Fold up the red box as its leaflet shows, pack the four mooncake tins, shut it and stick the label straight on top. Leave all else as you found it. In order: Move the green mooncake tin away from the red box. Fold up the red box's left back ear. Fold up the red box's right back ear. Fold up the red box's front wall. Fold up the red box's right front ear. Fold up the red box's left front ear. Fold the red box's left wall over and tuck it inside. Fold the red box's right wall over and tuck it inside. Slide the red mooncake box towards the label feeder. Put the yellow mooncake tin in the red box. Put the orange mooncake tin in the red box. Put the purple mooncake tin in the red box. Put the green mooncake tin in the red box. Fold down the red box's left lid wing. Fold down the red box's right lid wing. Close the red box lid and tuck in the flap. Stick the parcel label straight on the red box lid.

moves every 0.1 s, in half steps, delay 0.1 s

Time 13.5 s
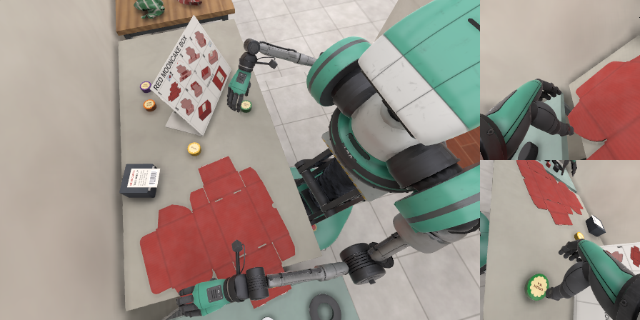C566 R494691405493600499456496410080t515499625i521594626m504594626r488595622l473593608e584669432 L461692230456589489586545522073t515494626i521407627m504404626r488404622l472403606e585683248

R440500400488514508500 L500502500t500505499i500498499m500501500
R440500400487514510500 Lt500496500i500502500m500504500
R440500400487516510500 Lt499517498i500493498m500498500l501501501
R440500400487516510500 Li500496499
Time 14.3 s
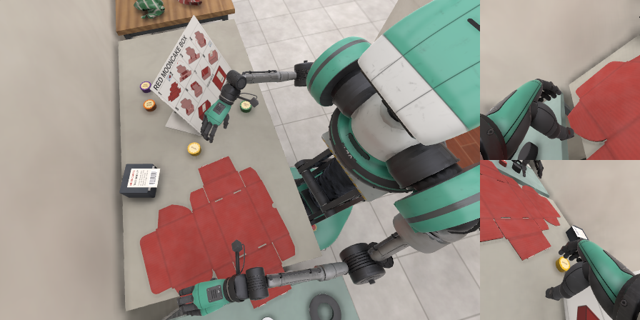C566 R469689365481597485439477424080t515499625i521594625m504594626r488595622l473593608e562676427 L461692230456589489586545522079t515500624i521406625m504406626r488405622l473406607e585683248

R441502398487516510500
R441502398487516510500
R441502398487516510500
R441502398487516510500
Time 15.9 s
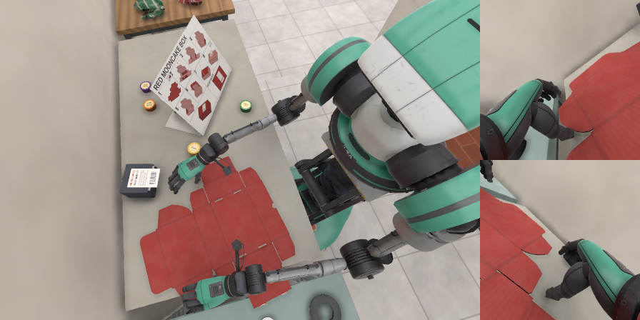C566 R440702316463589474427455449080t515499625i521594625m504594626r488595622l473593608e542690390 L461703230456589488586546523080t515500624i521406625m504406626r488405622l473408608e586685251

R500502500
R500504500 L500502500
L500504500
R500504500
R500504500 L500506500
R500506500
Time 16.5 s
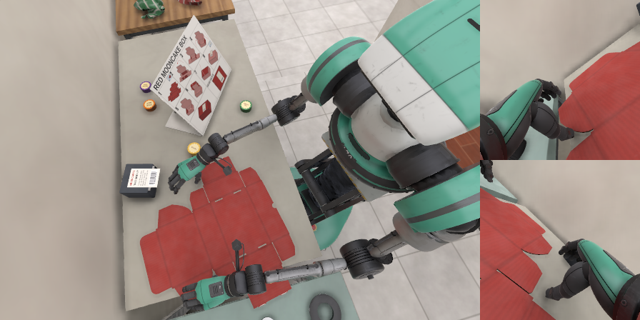C566 R440702316463589474427455449080t515499625i521594625m504594626r488595622l473593608e542690390 L461703230456589488586546523080t515500624i521406625m504406626r488405622l473408608e586685251

L500506500
R500506500
L502504501
hold
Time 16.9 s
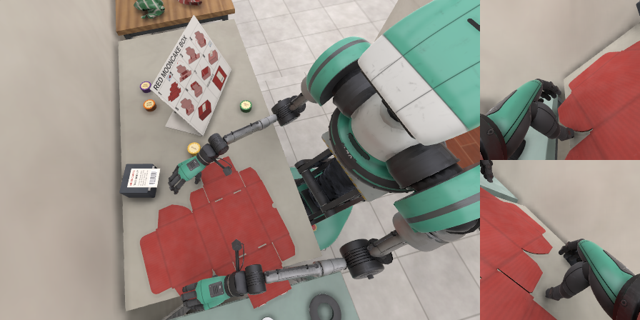C566 R440703316463589474427455449080t515499625i521594625m504594626r488595622l473593608e542690390 L461704230456589488586546523080t515500624i521406625m504406626r488405622l473408608e586685251

hold
L500502500
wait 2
R500504500 L500502500
L500504500
R500506500
L500506500
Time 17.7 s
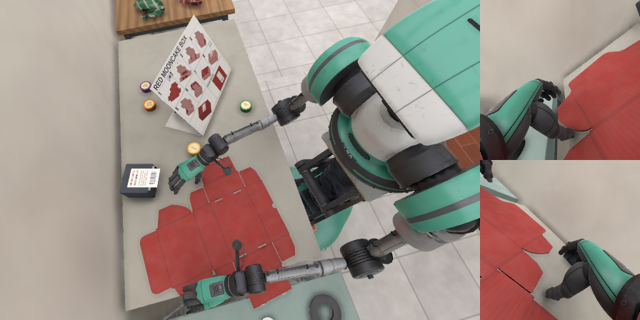C566 R440703316463589474427455449080t515500625i521594625m504594626r488595622l473593608e542690390 L461704231456589488586546523080t515500624i521406625m504406626r488405622l473408608e586685251

L500506500
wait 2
L498506499t501501500 B497500499
B488499494
Rt500498499 B475497488
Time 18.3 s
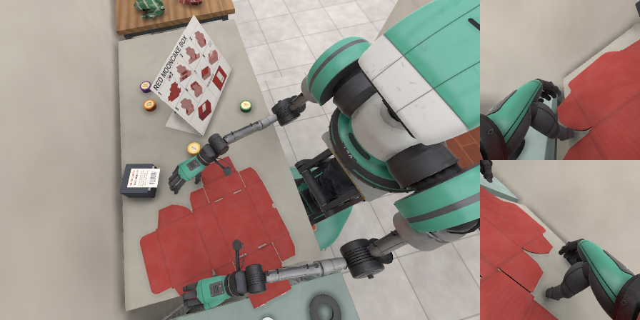C566 R440703316463589474427455449079t515500625i521594625m504594626r488595622l473593608e542690390 L461704231456589488586546523079t514500624i521406625m504406626r488405622l473408608e586685251

L505506507500500500500 B461496482
R508502506t499493499 Lt504506500 B450495477
Rt499493499 B441495473
Rt499493499 L504504501t504507500 B435495470
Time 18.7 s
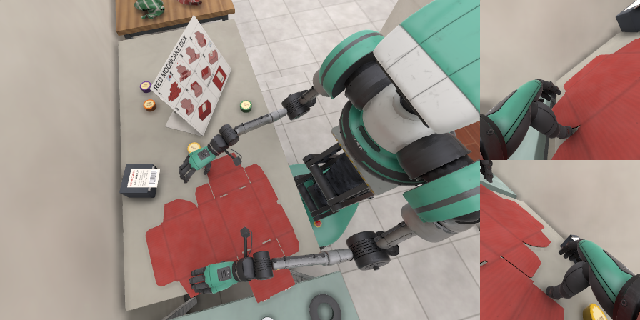C566 R451704330462589476425455452077t516502624i521594625m504594626r488595622l473593608e557690400 L468705244456589490587545519076t513497625i521406625m504406626r488405622l473408608e594685258

Lt503506499 B432495469
Rt499494499 Lt503507499 B433495469
B437495471
Lt502505499 B443495474
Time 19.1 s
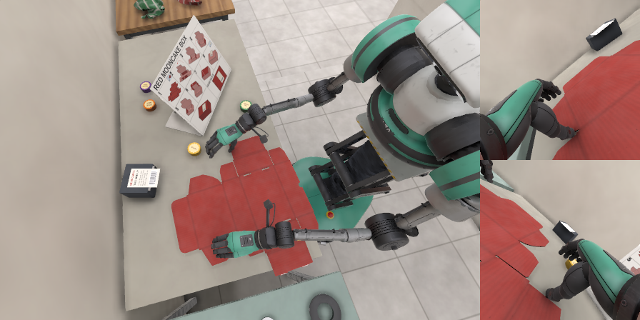C566 R476703356460589479421455459081t515498624i521594625m504594626r488595622l472594608e586690416 L485704268455589494588546511080t516501625i521406625m504406626r488405622l473408608e612685272

B452495478
Rt500498500 Lt501503499 B463496483
Rt500499500 B476498489
Lt501501500 B489499495
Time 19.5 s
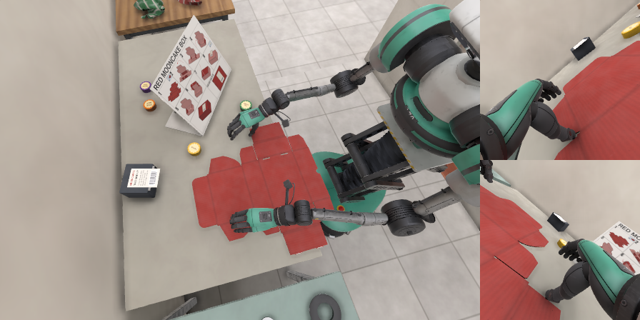C566 R496703374458589481419454464083t515497624i521594625m504594626r488595622l472594607e610690427 L500704286454589497589546506082t516503624i521406625m504406626r488405622l473408608e626685281

Rt500500501 Lt500501500
hold
Rt500502501 Lt500499500
Rt500504500 Lt499497501
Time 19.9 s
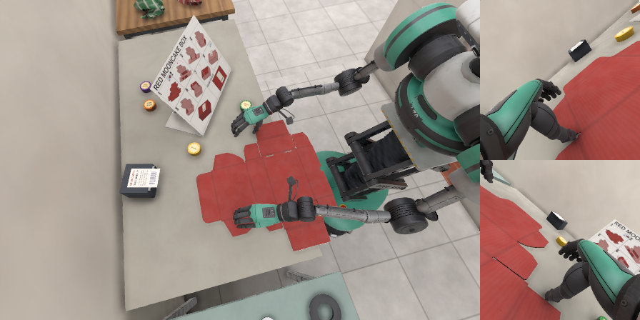C566 R498703376459589482418455465085t515495624i521594625m504594626r488595622l472594607e613690428 L501704288455589498589545505084t517505624i521406625m504406626r488405622l473408608e628685283

Rt500504500 Lt499497501
Rt500504500 Lt499496501
Rt500503500 Lt498496500
Lt498496500
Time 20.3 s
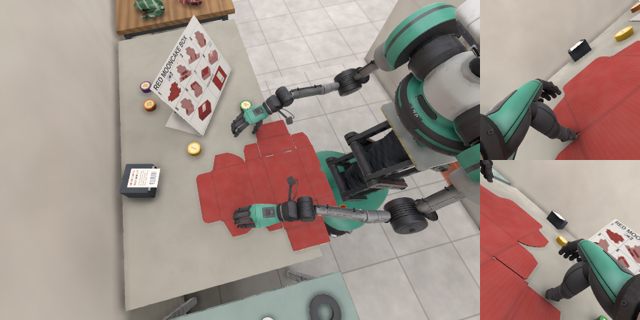C566 R498703376459589482418455465081t515498624i521594625m504594626r488595622l472594607e613690428 L501704288455589498589545505083t516504624i521406625m504406626r488405622l473408608e628685283

Rt500502500 Lt498496500
hold
R498502499500500500500 L500502500500500500500
hold
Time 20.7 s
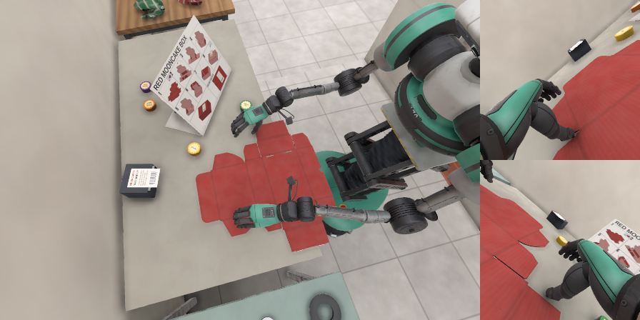C566 R498703376459589482418455465079t515500624i521594625m504594626r488595622l472594607e613690428 L501705288455589498589545505079t515500624i521406625m504406626r488405622l473408608e628685283

R498486496t500497500i500502500m500503500r500502500l500503499 L499490494t500493500i500505500m500505500r500505500l500506501
R502454488501498498500t500496500 L501470486500502500500t500489500i500511500m500511500r500511500l500506501
R520444472503494493500r500502500l500503499 L508462478502510501500t501489500i500512500m500512500r500512500l500505501
R550468451510490485500 L516476474502522504500t500496500i500505500m500505500r500505500l499500499
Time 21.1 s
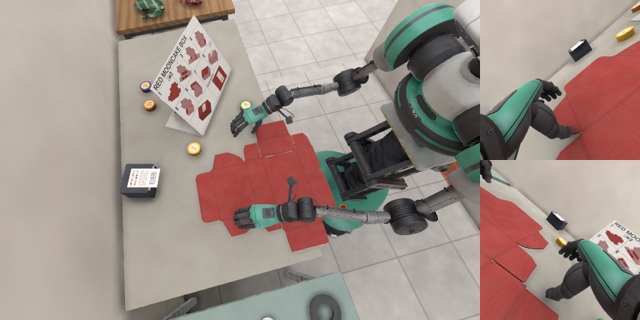C566 R498700375459590482418456464083t515498624i521596625m504596626r488596622l472596606e612689428 L501702287455589498589545505068t515494624i521411625m504410626r488410622l473415610e628684281

R574498434514486480500 L524494471502530507500t500497500i500504500m500505500r500505500l499497498
R582508428514484480500 L527500470504534508500t500491499i500505499m500503499l499500498
R584510429512484479500 L528502471504536508500t500499500i500502500r500502500l499494498
R584512429512484479500 L528502471504536508500t501492500i500505500m500503500r500501500l499500498
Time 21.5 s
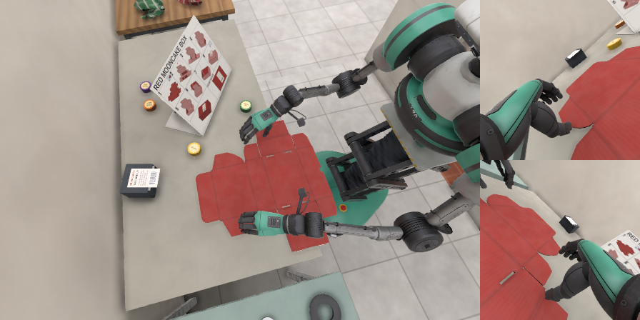C566 R511696363471595486417468454085t515497624i521596625m504597626r488597622l472597606e611690425 L505699282453588507587548489053t515487624i521419625m504419626r488418622l473417611e632680268

R584512429512484479500 L530502470502536507500t500503500i500499500m500500501
R584512429512484479500 L531504468502536507500i500499500m500499500
R584510429512484479500e483498473 L530504470504536508500m500499500
R584512429512484479500e474492479 L528504471504534508500t500502500
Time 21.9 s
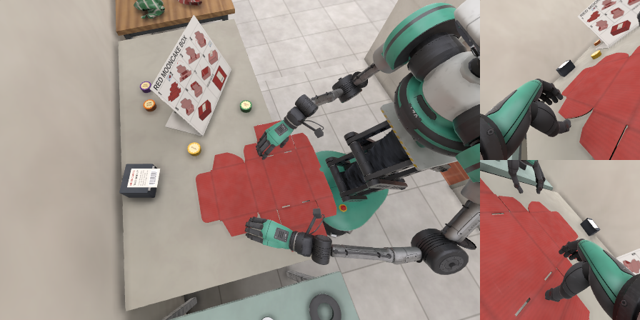C566 R529699349487599492419485443085t515497624i521596625m504597626r488597622l472597606e611691420 L511699277452586520580552469049t515485624i521421625m504420626r488419622l472417609e636673255

R570520439512486482500e476490485 L526512477502532507500
R551532456509490486500e486494491 L521528486503528505500
R529542477503494493500 L515532494502518504500
R512548492 L506520499502508501500
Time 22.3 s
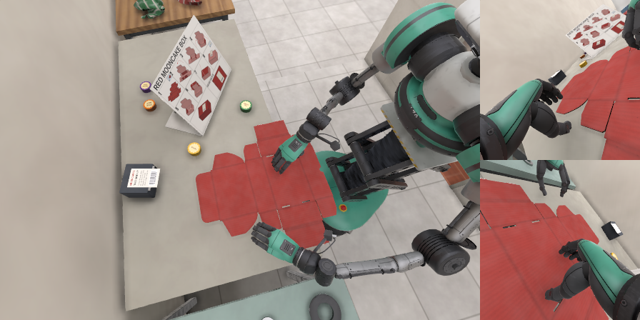C566 R543702337499600500424499435085t515497624i521596625m504597626r488597622l472597606e607689416 L517701273454583533568556453052t515487624i521420625m504420625r488419622l472417609e636673256

R503538500
R500520500
hold
hold
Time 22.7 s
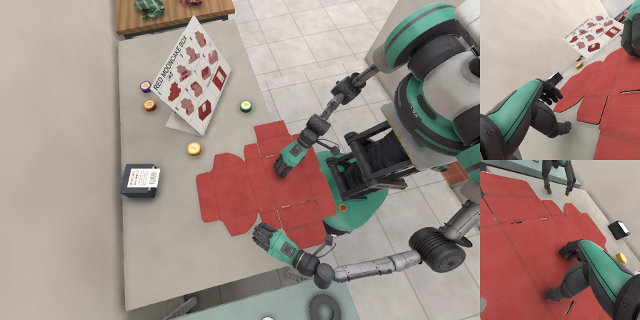C566 R545708336499600500425499434085t515497624i521596625m504597625r488597622l472597606e609690417 L518703273455582535566557451052t515487624i521420625m504420625r488419622l472417609e635674257

hold
hold
hold
L498504499
hold
